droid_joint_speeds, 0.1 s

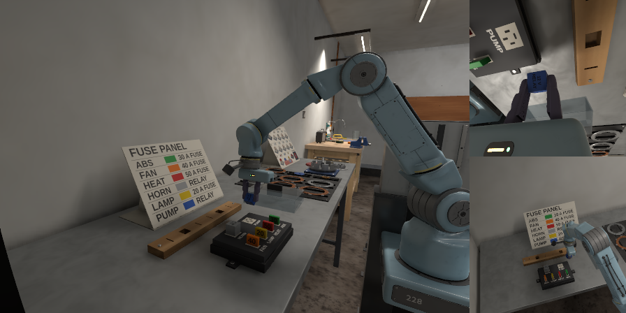R joints 62 31 -19 98 4 62 75, 214 -499 83, 12 0 -99, -4 -100 0, 27. Torso joints 458. Base. Camera 842 -182 323, -85 -49 -16, -50 86 2

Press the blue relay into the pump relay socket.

[0.65, -0.14, 0.63, 0.33, 1.28, -0.04, -0.99, 1.00, 0.000, 0.000, 0.000, 0.00]
